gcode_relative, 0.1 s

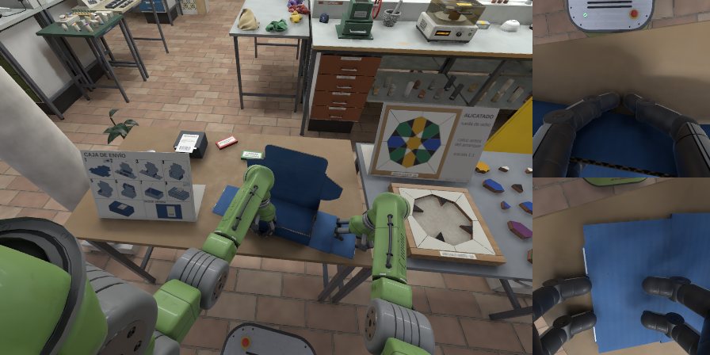R 507 -196 5, 3 21 -98, 13 97 21, 44, tips 18 -34 131, 18 26 129, -18 26 129, -18 -32 131. L 466 110 20, -15 -8 -99, 1 100 -8, 3, tips 18 9 147, 18 -10 147, -18 -8 146, -18 9 146. Base. Camera 103 13 802, 60 14 -78, 22 -97 0

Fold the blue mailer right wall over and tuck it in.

T1 G91 G1 X0.0 Y-0.4 Z2.5 A0.9 B-0.1 C0.0 S26.5
T2 G91 G1 X0.0 Y0.0 Z0.0 A0.0 B0.0 C0.0 S3.7
